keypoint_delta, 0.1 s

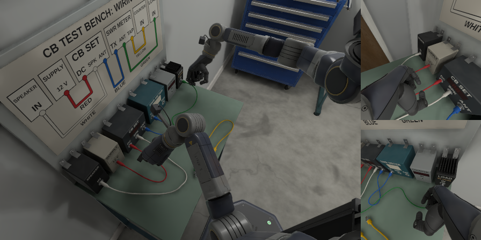R 77 652 680, 10 70 -71, -81 47 35, 12, tips 18 28 106, 17 66 108, 7 44 74, -10 40 66, -21 39 60. L -121 660 364, -32 81 49, 63 -21 75, 8, tips 17 -30 106, 18 -64 108, 6 -44 74, -10 -40 66, -22 -39 60. Base. Camera 1602, 0 80 60, 100 1 0

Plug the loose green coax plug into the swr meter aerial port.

R501499491503499498495502500t500500500m500499500r500500500l500500500 L498500498508498506500500500t500502500i500498500m500500500r500500500l500500500 B500500500
